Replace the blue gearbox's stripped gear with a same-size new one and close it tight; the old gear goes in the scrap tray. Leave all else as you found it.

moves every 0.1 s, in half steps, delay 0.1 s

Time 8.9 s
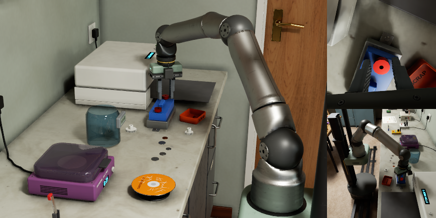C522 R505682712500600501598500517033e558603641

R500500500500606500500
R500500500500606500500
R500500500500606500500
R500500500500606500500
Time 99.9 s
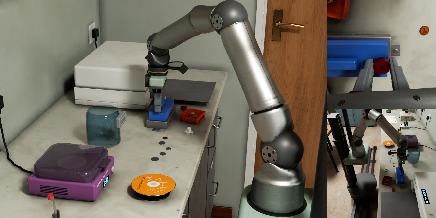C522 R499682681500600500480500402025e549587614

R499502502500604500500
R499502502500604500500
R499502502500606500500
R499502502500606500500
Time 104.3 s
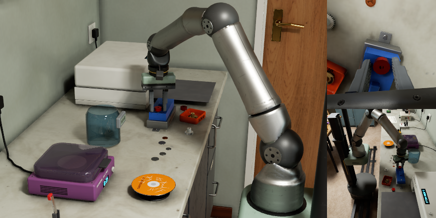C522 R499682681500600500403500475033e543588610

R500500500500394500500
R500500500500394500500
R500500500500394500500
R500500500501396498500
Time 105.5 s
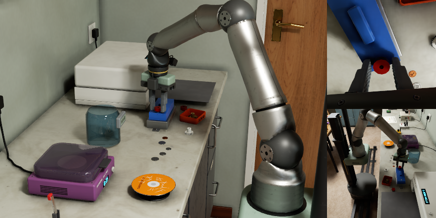C522 R499682681500600500591500459033e555587619

R500500500500394500500
R500500500500396500500
R502500501500402500500
R500500500500440500500
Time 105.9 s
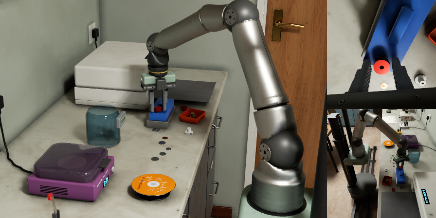C522 R499682681500600500592500538033e559588622

R500500500500480500500
hold
R502500501500500500467
R500500500
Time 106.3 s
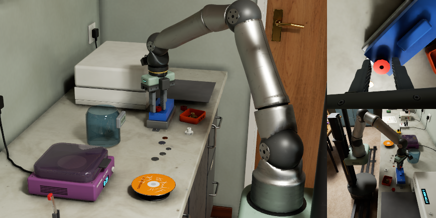C522 R499682681500600500578500562033e560588623

hold
hold
R500500500500508500500
R500500500500546500500
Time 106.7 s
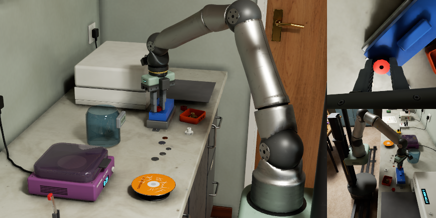C522 R499682681500600500578500562025e560588623

R500500500500586500500
R500500500500604500500
R500500500500606500500
R500500500500606500500
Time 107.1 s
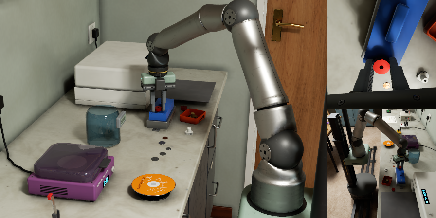C522 R499682681500600500599500511025e557588621

R500500500500606500500
R500500500500606500500
R500500500500606500500
R500500500500606500500
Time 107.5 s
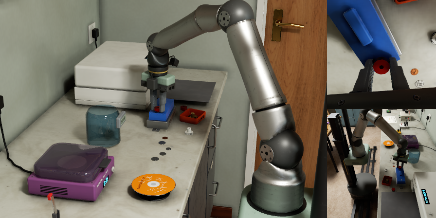C522 R499682681500600500576500435025e553587618

R500500500502606501500
R500500500502606501500
R500500500500606500500
R500500500500606500500
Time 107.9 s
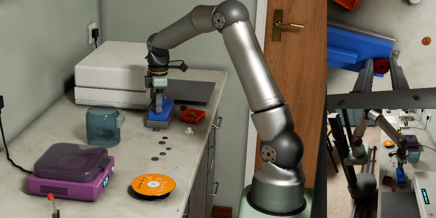C522 R499682681500600500504500400025e550587615

R500500500500606500500
R500500500500606500500
R500500500500606500500
R500500500500606500500
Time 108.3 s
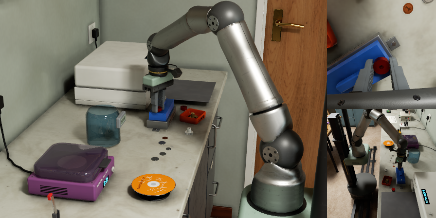C522 R499682681500600500430500429025e546588612

R500500500500606500500
R500500500500606500500
R500502500500606500500
R500502500500606500500
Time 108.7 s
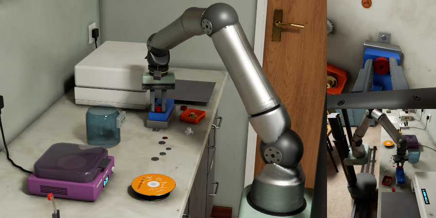C522 R499682681500600500400500503025e542588609

R500502500500606500500
R500502500500606500500
R500502500500606500500
R500502500500606500500
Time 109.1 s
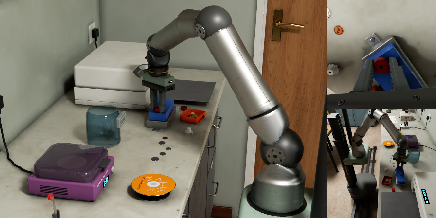C522 R499682681500600500434500575025e537590606

R500502500500604500500
R500502500500606500500e468516481
R500502500500606500500
R500502500500606500500
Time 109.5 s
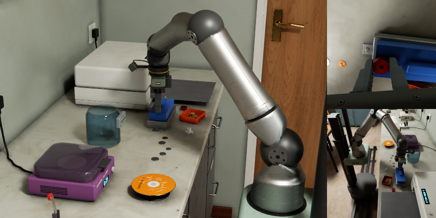C522 R499682681500600500510500600025e531592602

R500502500500606500500
R500502500500606500500
R500502500500598500500
R500502500500560500500
